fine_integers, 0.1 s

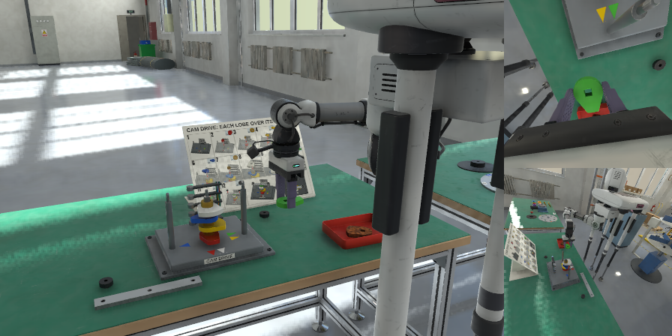R 576 14 962, -1 0 -100, 98 -18 -1, 51. Base. Camera -263 643 1383, 81 -51 -30, -54 -84 -2
57598,1367,96163,-24104,-20054,50,5092,0,0,0

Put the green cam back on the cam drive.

59723,4892,101663,-24096,-20063,66,3517,-17,-11,-3
